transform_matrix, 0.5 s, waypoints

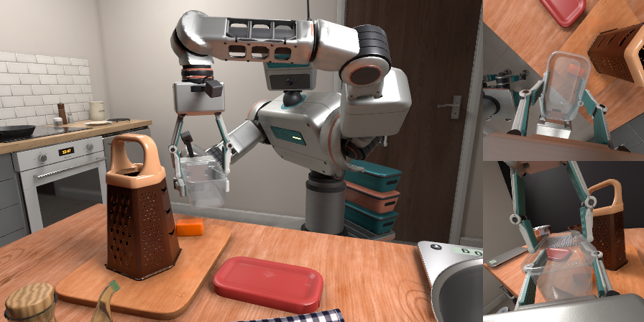R 672 385 107, 17 98 0, 98 -17 0, 77. L 670 374 146, 0 0 -100, 99 -17 0, 89. Camera 863 1011 315, -40 -89 -23, -91 41 -2
right matrix: -0.001 0.985 0.174 0.672 -0.003 -0.174 0.985 0.385 1.000 0.001 0.003 0.107; gripper: 0.077
left matrix: 0.171 0.985 0.000 0.670 0.985 -0.171 -0.002 0.374 -0.002 0.000 -1.000 0.146; gripper: 0.089

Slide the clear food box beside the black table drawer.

right matrix: -0.001 0.985 0.173 0.671 -0.003 -0.173 0.985 0.385 1.000 0.001 0.004 0.108; gripper: 0.068
left matrix: 0.171 0.985 0.002 0.670 0.985 -0.171 -0.002 0.374 -0.001 0.002 -1.000 0.146; gripper: 0.084
